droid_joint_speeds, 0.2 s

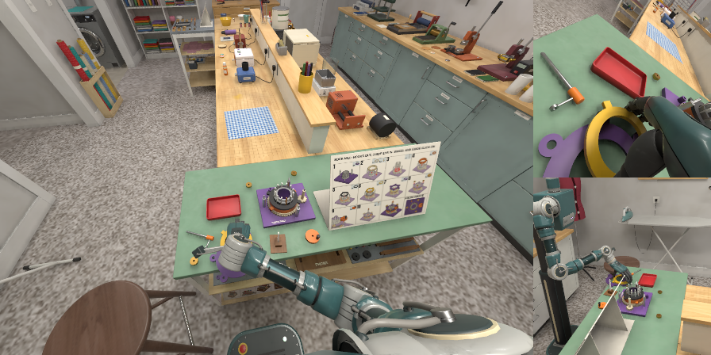R joints 12 14 -55 103 -14 -78 64, 428 48 20, 1 4 -100, 100 -7 1, 96, tips 15 -15 121, 21 109 121, 4 108 125, -12 105 122, -28 102 103. Torso joints 874. Base. Head -10 50. Camera 128 -16 731, 63 -11 -77, -18 -98 0

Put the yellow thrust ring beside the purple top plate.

[-0.03, -0.01, -0.02, 0.01, -0.04, -0.01, 0.02, 0.03, 0.000, 0.000, 0.000, 0.000, 0.000, 0.000, 0.000, 0.000, 0.000, 0.000, 0.000, 0.000, 0.000, 0.000, 0.000, 0.000, 0.000, 0.000, 0.00, 0.00, 0.00]
